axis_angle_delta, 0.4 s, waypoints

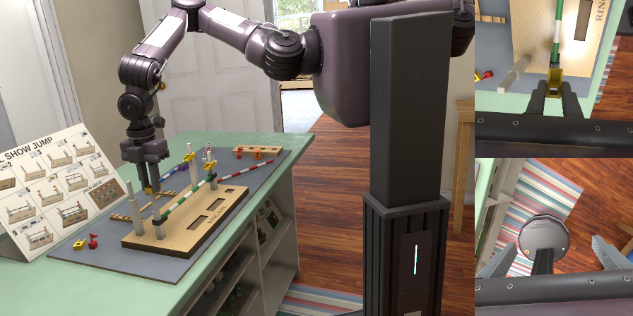R 420 -135 1099, 0 0 -100, 0 -100 0, 110. L 22 595 999, -3 2 -100, -55 -84 0, 22. Base. Camera -910 471 1379, 93 -10 -34, -15 -98 -11

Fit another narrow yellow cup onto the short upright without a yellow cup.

right position: 0.0 0.0 0.0
left position: 0.0 -0.1 -0.6; rotation: 0.05 -1.00 -0.03 0.1; gripper: 1.4
